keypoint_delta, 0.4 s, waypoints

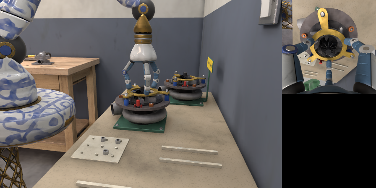R 8 188 727, 0 100 -1, 95 -1 -31, 88, tips 0 -51 146, 45 26 146, -46 26 147. Base. Camera 317, 0 28 96, 100 -1 0

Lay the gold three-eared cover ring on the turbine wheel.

R500503500514500495485501505t500523496i469482492m532482492 B500500500
